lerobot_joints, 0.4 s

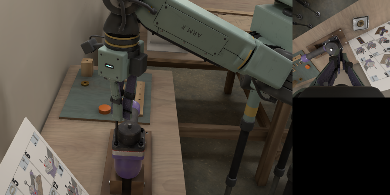R joints -62 113 69 77 71 114 25, 719 181 260, 0 0 -100, 74 68 0, 4. Torso joints 580. Camera 898 758 666, -32 -79 -52, -94 34 6
{"j1.pos": -62.5, "j2.pos": 112.8, "j3.pos": 69.4, "j4.pos": 76.8, "j5.pos": 70.7, "j6.pos": 113.7, "j7.pos": 24.8, "grip.pos": 3, "t1.pos": 580.4}

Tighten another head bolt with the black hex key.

{"j1.pos": -61.5, "j2.pos": 112.3, "j3.pos": 69.4, "j4.pos": 75.5, "j5.pos": 71.6, "j6.pos": 114.1, "j7.pos": 79.1, "grip.pos": 0, "t1.pos": 580.3}
